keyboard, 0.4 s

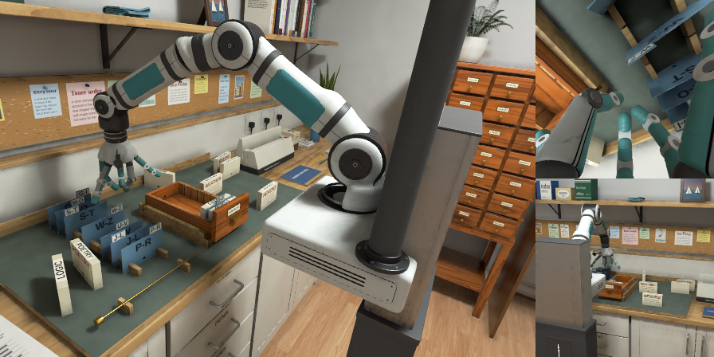R -396 461 930, 2 100 7, -86 -2 52, 18, tips 0 -16 147, 113 -37 129, 10 14 147, -10 14 147, -108 -35 133. Base. Camera 1410, 4 39 92, 99 -10 0

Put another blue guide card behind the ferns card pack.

> a99 f3 w9 i1 j8 x4 index 1 0 0 middle 1 0 0
